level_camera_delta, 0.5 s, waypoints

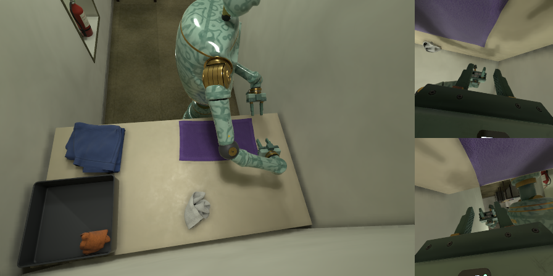R 424 1058 484, -11 47 88, -99 -1 -13, 45. L 409 1053 665, 12 47 -87, 99 0 13, 45. Base. Camera 1186, 9 90 42, 100 -10 0

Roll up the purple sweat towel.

R500549501 L500548500500500500500 B500500500
